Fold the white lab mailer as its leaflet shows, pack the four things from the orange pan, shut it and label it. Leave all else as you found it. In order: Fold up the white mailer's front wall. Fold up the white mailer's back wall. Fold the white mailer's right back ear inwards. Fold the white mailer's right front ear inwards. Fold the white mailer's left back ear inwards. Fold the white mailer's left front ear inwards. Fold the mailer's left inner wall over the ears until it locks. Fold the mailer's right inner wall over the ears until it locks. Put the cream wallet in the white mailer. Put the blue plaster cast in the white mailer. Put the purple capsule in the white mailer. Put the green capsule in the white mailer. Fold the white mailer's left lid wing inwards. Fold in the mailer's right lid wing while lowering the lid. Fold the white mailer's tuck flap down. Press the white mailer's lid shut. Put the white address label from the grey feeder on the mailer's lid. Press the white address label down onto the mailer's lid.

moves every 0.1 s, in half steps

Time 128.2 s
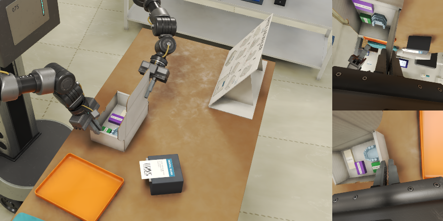C546 R462788498540591512463528411006e391705456 L500780538466555423592502461008e496732649

R513448408564484511494
R531448410560482515500
R549456426552482516500e546490520
R562470453538484514500
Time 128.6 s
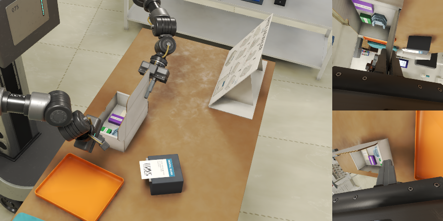C546 R468779481528582550469557424000e384707452 L500780538466555423592502461008e496732649

R570484473524484512500
R572490497518486512500
R570492541512490508500
R555498572508496506500
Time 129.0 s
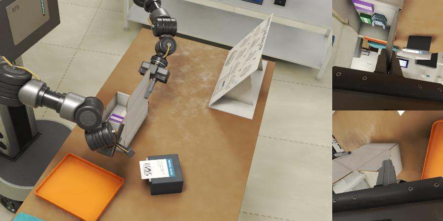C546 R483777484517577562471564428000e407707467 L500781538466554423592502461008e496732649

R513502560504500500500
R474506532502506494500
R454506516500512486500
R456504520500518480500
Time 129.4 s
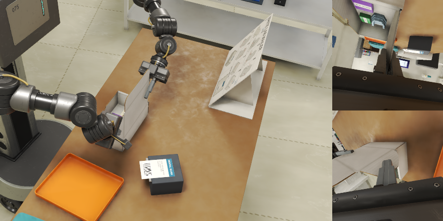C546 R479778491525575561471566431000e401710462 L500780538465555424591502459008e496732649

R466502530500520476500
R478500540502520474500
R488498548502520478500
R492498550502518480500
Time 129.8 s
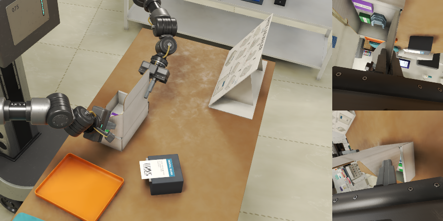C546 R475778498545569557473571435000e383718451 L500780538464555424591502459008e496732648

R496500550500514484500
R492504546500510488500 L502500500498494496500
R486508534 L494500502492494484500
R480514520502502498500 L486502506488496472500
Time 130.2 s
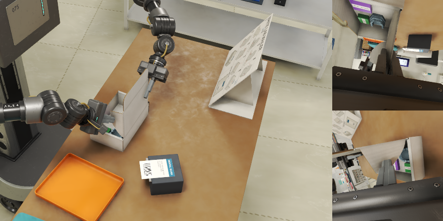C546 R473779506553566553474573437000e378722449 L499781539470555422592494460008e496733651

R478516512 L480502508486498468500
R476518510 L478504508484500466500
R478520508 L478504506484500466500e498512538
R480522508 L480506508484500466500
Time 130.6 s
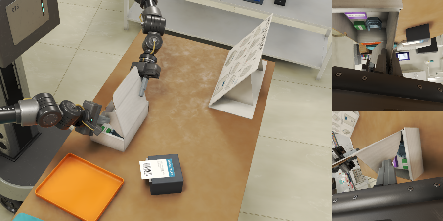C546 R469783507554565554474573437000e374725448 L495781540483552416587469462008e495735659

R482524508 L480508508486500466500
R484522506 L480510508486500466500
R486522506 L482512508484500466500
R486524506 L482514506484500468500
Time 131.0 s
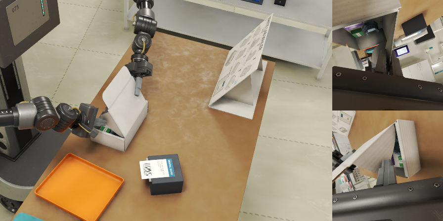C546 R465788509553565554474573437000e372727447 L491783542495546412577445467008e494740665

R488526504 L482516506484500466500
R490526502 L484516506484500466500
R492528502 L484516506484500466500
R492524502 L486516506486500470500e488534514
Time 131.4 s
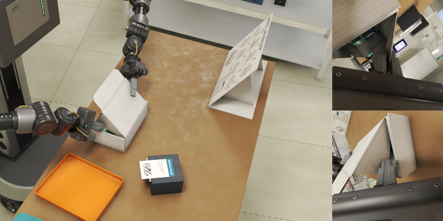C546 R463793509553565554474573437000e371731447 L488786543506538407562426474008e492747669

L490510504e492520508
hold
hold
hold
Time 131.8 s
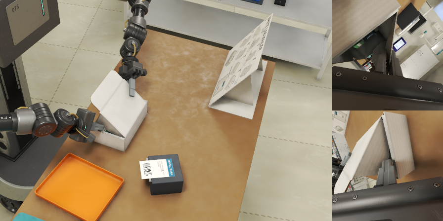C546 R463794509553565554474573437000e370731447 L488787544507535407558423475008e491750671

R480462478490498502500
R462420458482494504500e466430486
R458390468478496502500e464412490
R466384496476500502500
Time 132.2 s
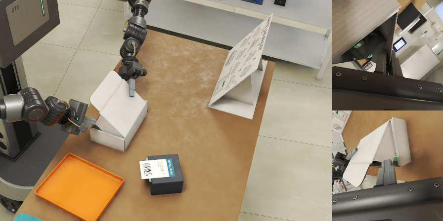C546 R456778504552572547475565428000e365721445 L487787544507536407558423475008e491750670

R480386524476504502500
R490398546478506502500 L502502500498500500500
R509424576482506500500
R525456602486504498500e602436543
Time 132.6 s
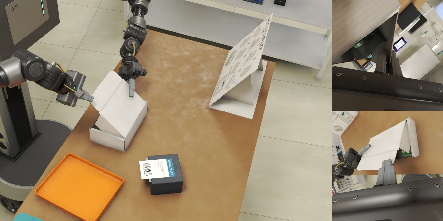C546 R456760515553577534472555421000e371706448 L487787544507536407558423475008e491749670

R537476616488504498500
R541484618490504498500
R545500618
R549520612498500500500
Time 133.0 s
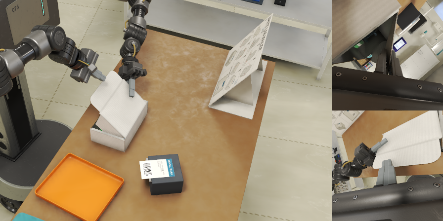C546 R464759539555579529471550419000e397696462 L488787544507536407558423475008e491750670

R553534608e611502589 L500500500
R549538604e599506591
R521536572 L500498500498502502500
R492532536 L500498500500502504500
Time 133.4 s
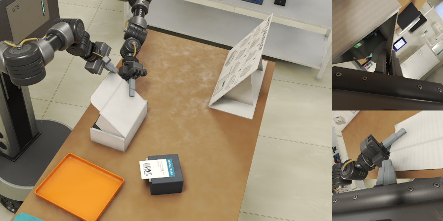C546 R472766557554579528471550418000e416697479 L488787544506535407559423475008e491750670

R476534508 L500498498
R478538502
R482542504
R488544506
